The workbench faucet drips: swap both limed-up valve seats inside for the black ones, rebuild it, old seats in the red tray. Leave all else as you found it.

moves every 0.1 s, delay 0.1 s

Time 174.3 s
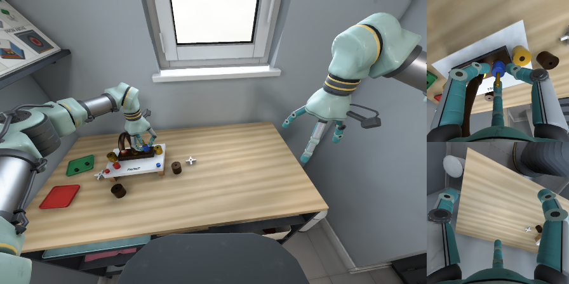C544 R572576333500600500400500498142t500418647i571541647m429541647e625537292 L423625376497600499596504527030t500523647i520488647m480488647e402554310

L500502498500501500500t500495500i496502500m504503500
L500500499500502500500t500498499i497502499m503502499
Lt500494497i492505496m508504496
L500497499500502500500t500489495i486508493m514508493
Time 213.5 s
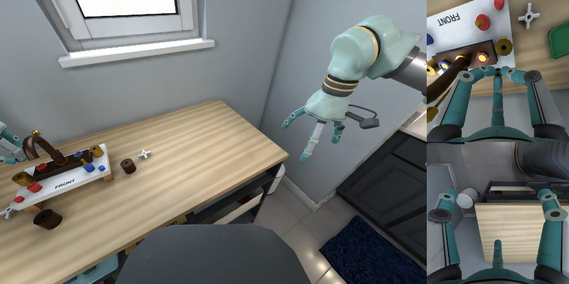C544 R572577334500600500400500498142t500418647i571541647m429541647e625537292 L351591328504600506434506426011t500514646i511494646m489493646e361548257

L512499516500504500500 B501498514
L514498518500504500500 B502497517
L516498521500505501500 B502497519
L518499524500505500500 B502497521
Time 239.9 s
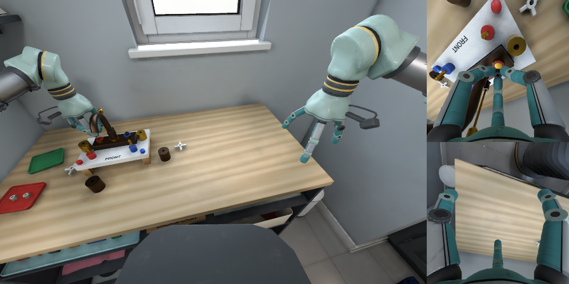C544 R572577333500600500400500498142t500418647i571541647m429541647e625537292 L390595362506600501401506486011t500513646i511493646m487493646e380544291

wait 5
L500499498
L499499498
hold
hold
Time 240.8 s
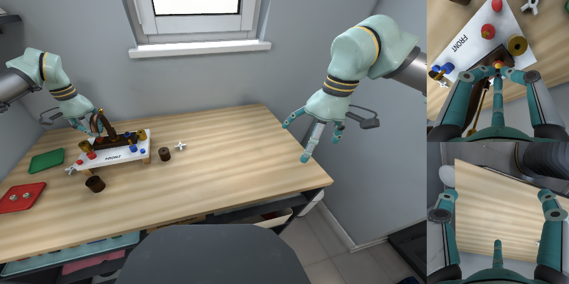C544 R572577333500600500400500498142t500418647i571541647m429541647e625537292 L390595362506600501401506486012t500514646i511493646m487493646e380544291

hold
hold
L500502497
L500505497
L500508497
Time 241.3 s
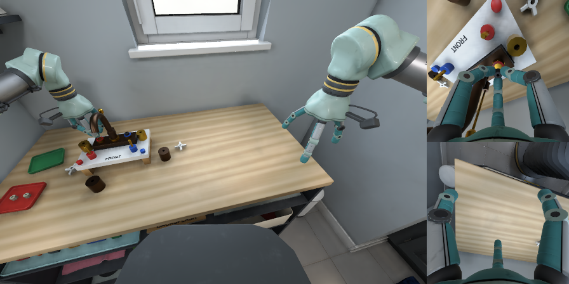C544 R572577333500600500400500498142t500418647i571541647m429541647e625537292 L390595362506600501401506486012t500514646i511493646m487493646e379545290

L500508498
L500509498
L500508498
L501506498
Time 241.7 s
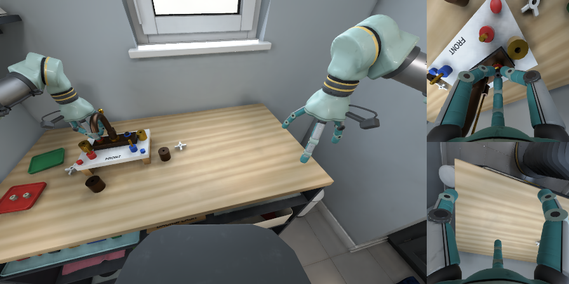C544 R572577333500600500400500498142t500418647i571541647m429541647e625537292 L390598361506600501401506486012t500514646i511493646m487493646e379546290

hold
Lt500493497i492506495m508505496
Lt500492496i490507494m510506494
L500501499t500491496i489508493m511507494
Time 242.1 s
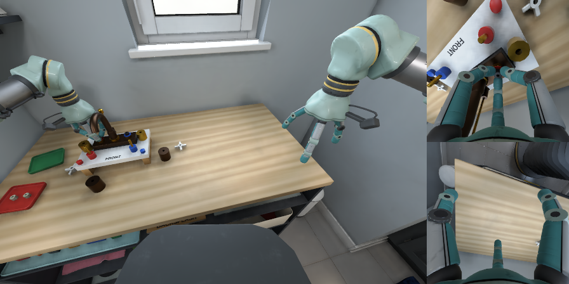C544 R572577333500600500400500498142t500418647i571541647m429541647e625537292 L390599361506600502401506486011t500513646i511493646m487493646e379547290

Lm512507493
hold
L500499499
hold
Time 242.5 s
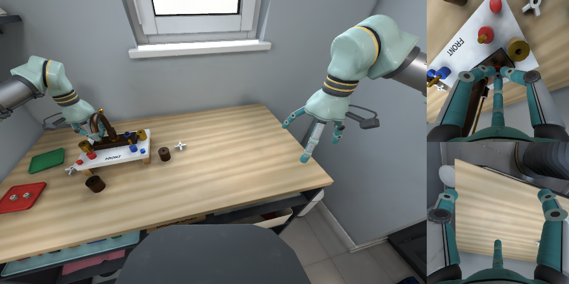C544 R572577333500600500400500498142t500418647i571541647m429541647e625537292 L390599361506600501401506486011t500513646i511493646m488494646e379547290

hold
hold
hold
hold
hold
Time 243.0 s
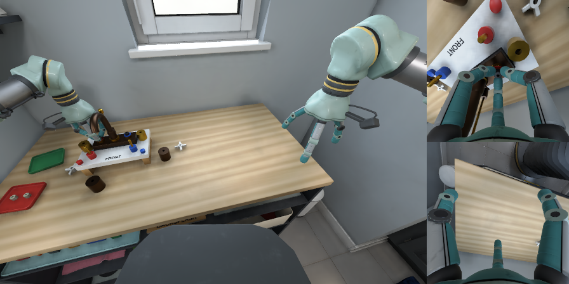C544 R572577333500600500400500498142t500418647i571541647m429541647e625537292 L390599361506600501401506486011t500513646i511494646m488494646e379547290

L500499499
Lm511506494
Lt500496498i495504497m505503497
L501501499t500501500i501500500m499500500
L501501498501501500500t500502500i501499500m499499500
Lt500503500i502499500m498499500
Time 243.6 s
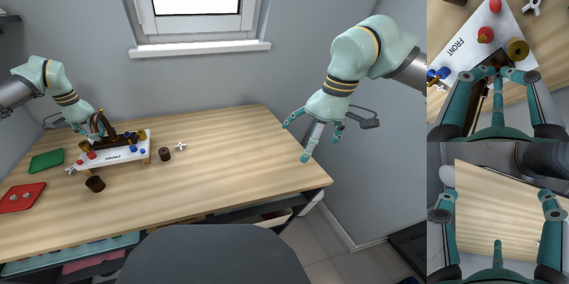C544 R572577333500600500400500498142t500418647i571541647m429541647e625537292 L390599361506600501401506486013t500514646i512493646m487493646e379547290

L500493498500502500500t500503500i503499500m497499500
L500483499500501500500i502499500
L500469499m498499500
L501459499t500502500i502499500
